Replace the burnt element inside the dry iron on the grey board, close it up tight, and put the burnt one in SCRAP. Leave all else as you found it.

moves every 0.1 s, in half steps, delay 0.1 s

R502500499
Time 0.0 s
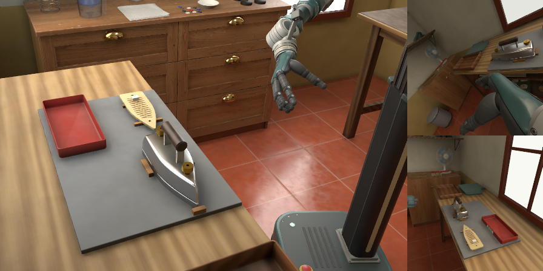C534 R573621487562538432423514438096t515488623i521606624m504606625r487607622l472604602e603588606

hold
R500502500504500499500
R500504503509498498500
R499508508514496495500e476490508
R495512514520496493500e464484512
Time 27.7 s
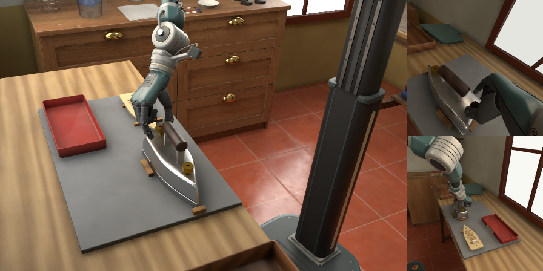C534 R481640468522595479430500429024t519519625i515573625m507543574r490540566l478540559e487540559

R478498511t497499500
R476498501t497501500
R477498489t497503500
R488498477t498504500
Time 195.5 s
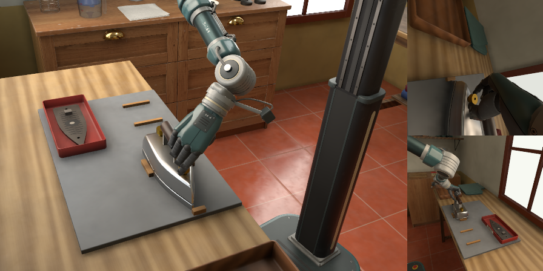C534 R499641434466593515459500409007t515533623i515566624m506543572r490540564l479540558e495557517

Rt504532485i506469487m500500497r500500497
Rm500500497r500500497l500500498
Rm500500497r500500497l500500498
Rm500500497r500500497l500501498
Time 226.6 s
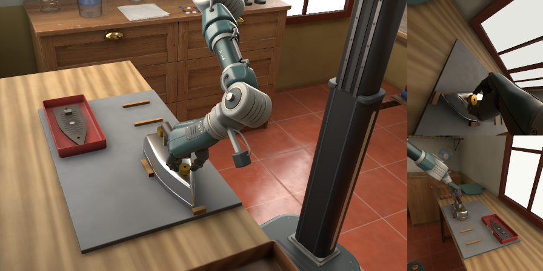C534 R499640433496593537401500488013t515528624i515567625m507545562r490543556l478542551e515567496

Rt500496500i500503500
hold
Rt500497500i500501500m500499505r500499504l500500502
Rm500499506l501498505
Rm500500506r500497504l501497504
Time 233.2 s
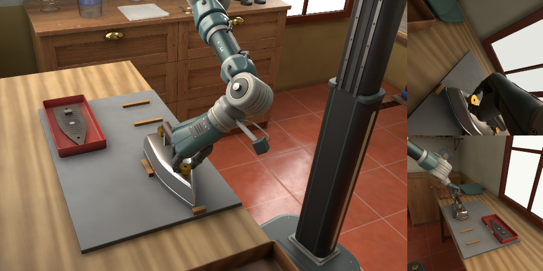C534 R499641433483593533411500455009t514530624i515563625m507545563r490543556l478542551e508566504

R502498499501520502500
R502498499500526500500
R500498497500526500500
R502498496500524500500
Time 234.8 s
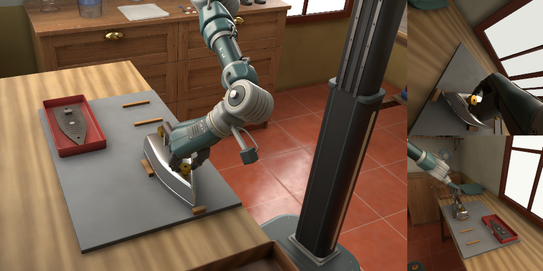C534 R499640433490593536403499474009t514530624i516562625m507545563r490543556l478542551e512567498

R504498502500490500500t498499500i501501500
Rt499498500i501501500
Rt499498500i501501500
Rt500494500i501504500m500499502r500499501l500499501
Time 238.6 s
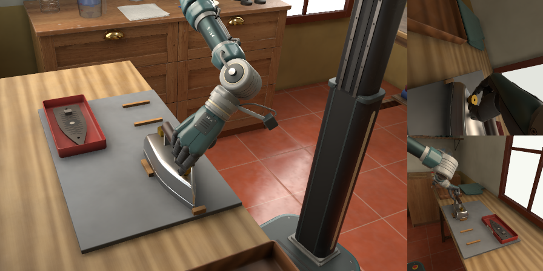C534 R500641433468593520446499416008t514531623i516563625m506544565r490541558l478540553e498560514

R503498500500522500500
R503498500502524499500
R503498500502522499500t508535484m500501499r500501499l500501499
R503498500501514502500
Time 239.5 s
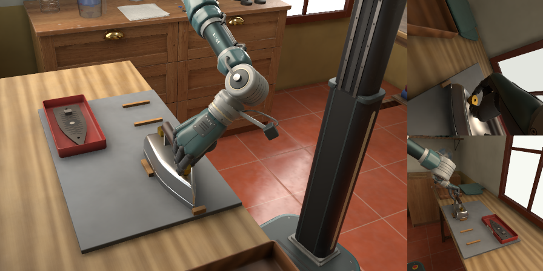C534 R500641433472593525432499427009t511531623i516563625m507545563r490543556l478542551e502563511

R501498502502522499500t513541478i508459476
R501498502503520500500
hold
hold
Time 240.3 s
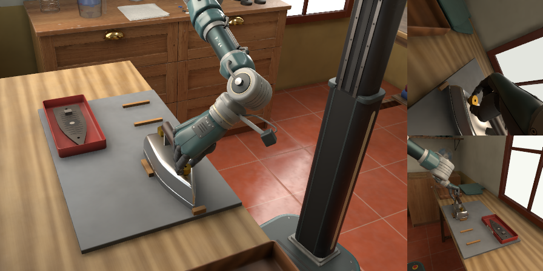C534 R500641432477593528420499439009t510530624i517563625m507545563r489543556l478542551e505564507

Rt507540476i510455472
Rt500536478i510454471
hold
R495500511
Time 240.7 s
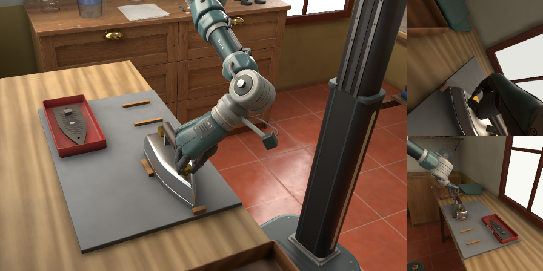C534 R501640431479593530418500442000t521540621i516562625m507545563r489543556l478542551e506565506

R494500512t500528486i507463481
Rt500510496i502486496
Rt500499500i500501500
Ri500502500
Rt499498500i500501500
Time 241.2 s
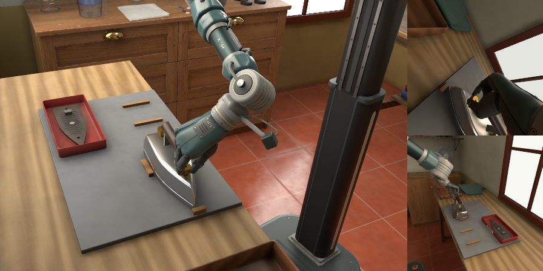C534 R501640432479593530418500442002t523539622i516565625m507545563r489543556l478542551e506565506

Rt498498500i499501500
Rt497491501i499504500m500499502r500499501l500499501
R496502508500502500500t493482502i499510499m500499505r500499502
Rt490480502i499510499m500500506r500498506l501498505
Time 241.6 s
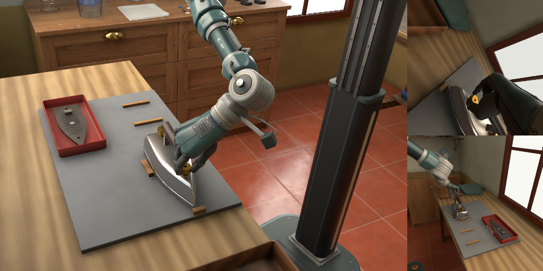C534 R500640433479593531418500443012t521530623i516570625m507544565r490542557l478541551e505565507

Ri499506500m500500506r500499504l501499504
Rt498497501i500499501m500500506l501499506
Rt500502501i500496501m500499505r501498503
Rt501504500i500496500r501498503l501499504
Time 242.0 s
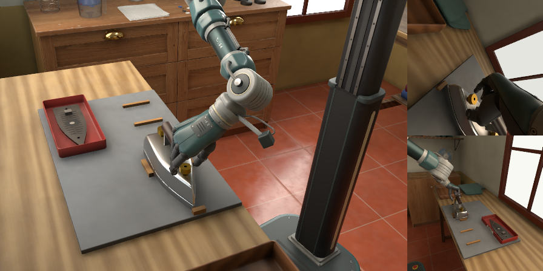C534 R500641433479593530418500443025t515519624i515574626m507544573r490540562l478539558e505565507

Rt500502500r500499503l500500502
Rl500500501
Rr500501501
Rr500501501
R502496499r500501501
R502488499r500500501
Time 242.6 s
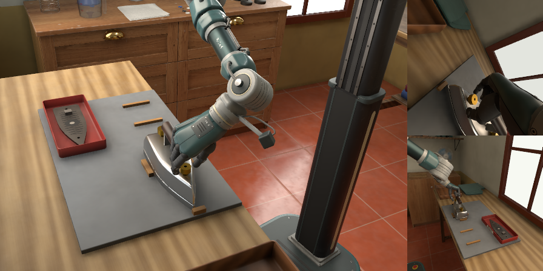C534 R500640433479593530418500443022t515521624i515572625m507543574r490540565l478539560e505565507

R501478502r500500501
R501462504
R500446507497500500500e474476512
R493440520491500494500
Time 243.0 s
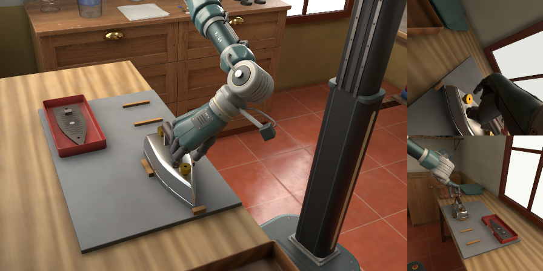C534 R500633434479593530418499443022t515521624i515572625m507543574r490540566l478539560e502562508

R484446542483498487500
R471462569473498480500
R461476588465498476500
R454490606459498471500e469468681
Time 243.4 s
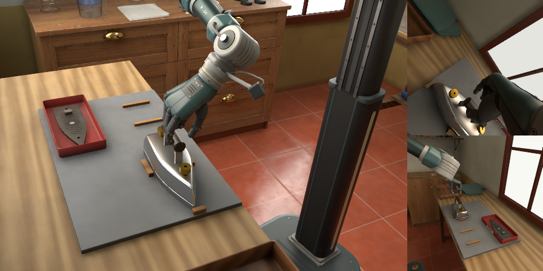C534 R494625446491599512418500442022t515521624i515572625m507543574r490540566l478539560e493558531

R453498609456498468500e487456688
R457508601459498468500e507456668
R462516587464498474500e520462635
R473522565471498481500
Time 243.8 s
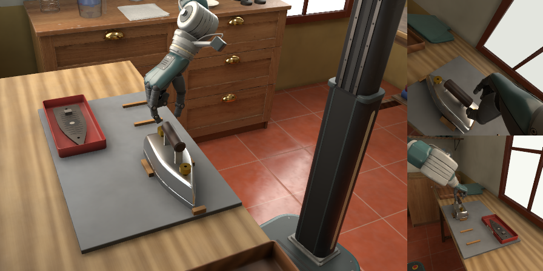C534 R485626466512598484419500441022t515521624i515572625m507543574r490540566l478539560e493549566

R482528543481500487500
R493526520490500493500
R498520507
R503510500
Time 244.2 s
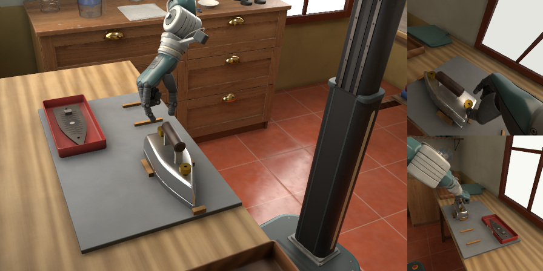C534 R483631471518595475420500441022t515521624i515572625m507543574r490540566l478539560e495548572

hold
hold
hold
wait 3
R503506498500504500500t500503500i500497500
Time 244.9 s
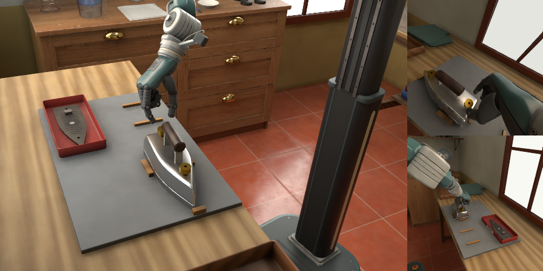C534 R483632471518595475419500441022t515521624i515572625m507543574r490540566l478539560e496549572

R504512499500510500500t501508499i501492499m500500499r500500498l501500499
R506522498500518500500t500503500i500497500m499500500r499500500l501500500
R506528498500522500500t500498500i500502500m500500501r500500501
R508530497500518500500m500500501r500500501
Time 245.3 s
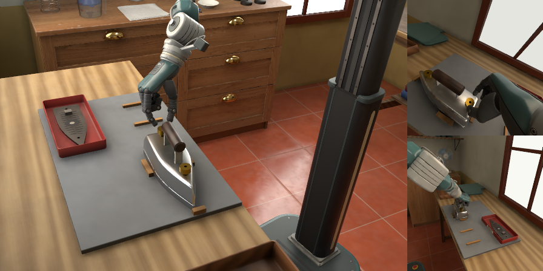C534 R484636471516595473413500450016t515525624i515569625m506543574r490540566l479539559e498554571

R504526499500510500500
R503518500
R503510500
R503504500
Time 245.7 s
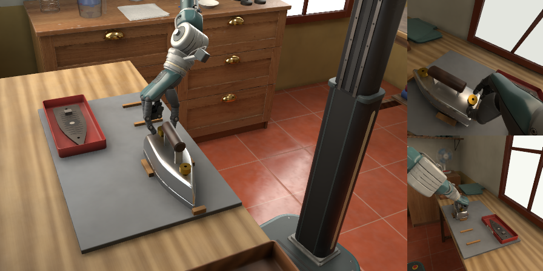C534 R484640471515595472411500454020t515522624i515571625m506543574r490540566l479539560e499557570

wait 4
R503498498
Rt500503500i500498500
Rt500509500i500492500
Rt500512500i500489500
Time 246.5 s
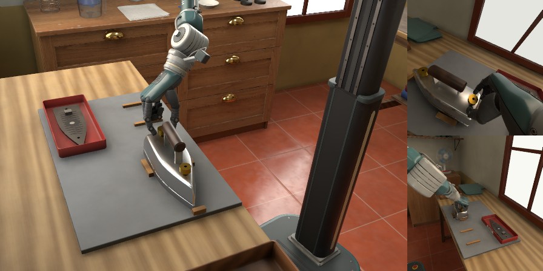C534 R484641471515595472411500454018t515523624i515570625m506543574r490540566l479539560e499557570

Rt500511500i501489500
Rt501507498i501491497m500500499r500500499l500500499
Rt503521491i504478490m500500497r500500497l500500498
Rt504534483i506466482l500500497
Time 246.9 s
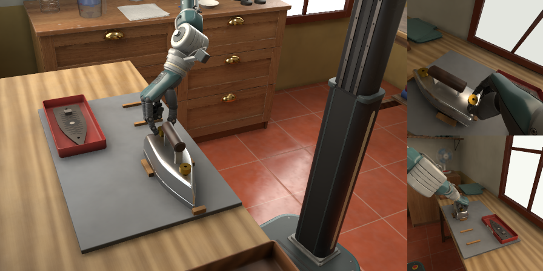C534 R484640471515595472411500454010t515529625i515566626m506543574r490540566l479539559e499557570

Rt504534484i506465483m500500497r500500497
Rt505535484i506465483m500500497r500500497l501501497
Rt504528489i504471488m500500497r500500497
Rt503520493i503478492m500500497r500500497l501501498
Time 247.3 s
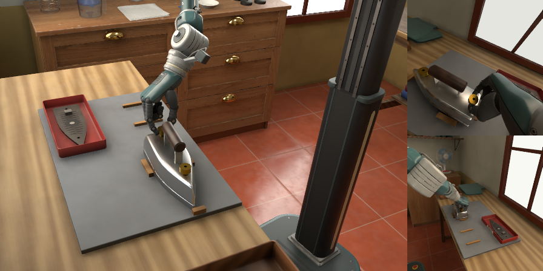C534 R484641471515595472411500454008t515531624i516565625m507544570r490540561l479540555e499557570

Rt503519494i503479493m500500497r500500497l500500498
R503498500501502502500t504523492i504476491m500500497l500500498
R503498500501510502500t503516495i502482494m500500497r500501497l500500498
R503498500500518500500i501483494m500500497l500501498
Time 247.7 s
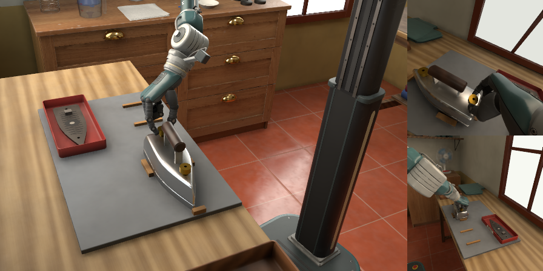C534 R484641471514595473411500455009t515530624i518565625m507544566r490540558l479540553e500558570

R504498499500522500500t502516495m500501498
R504498502500524500500t503518494i502481494m500501498r499502499l500501499
R504498502500524500500t503522493i503477492m500501499e507512492
R506498501500522500500t504524492i504476491
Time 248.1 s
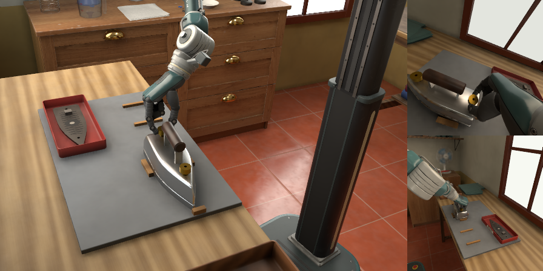C534 R484641471510595471405500469010t515530624i516565625m507545563r490542556l478541551e502561569

R504498499t504525491i504474490r500501500
Rt505527489i504472488
Rt505528489i504471488
Rt506530488i504469487
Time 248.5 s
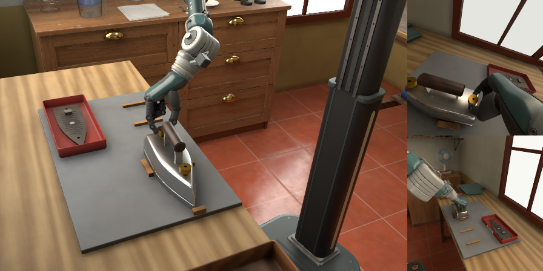C534 R484641471507595470403500477009t514531624i520564626m507545563r490543556l478541551e502562568

R503496498498502501500t508536482i502461479
R503498498498512501500t509540479i504458476
R504498499500522500500t511541478i507459476
R503498500
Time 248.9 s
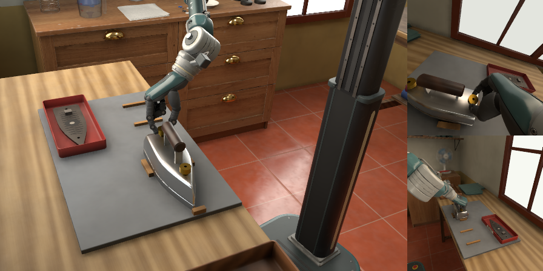C534 R484641471506595469402500482007t512532623i516564625m507545563r490543556l478541551e503564567

R501498502501506502500
R501498502501502502500
hold
hold
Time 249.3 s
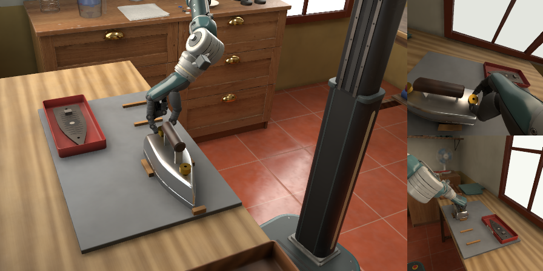C534 R484641471504595469401500487007t512532623i516564625m507545563r490543556l478541551e503565566

hold
R503498500500512500500
R503498500500522500500t512540478
R504498499500518500500
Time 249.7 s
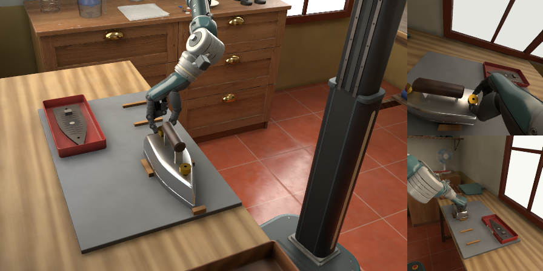C534 R484641471502595469400500492008t512532623i516564625m507545563r490543556l478541551e504566565

hold
hold
R503498500500512500500
R504498499500522500500e503512483
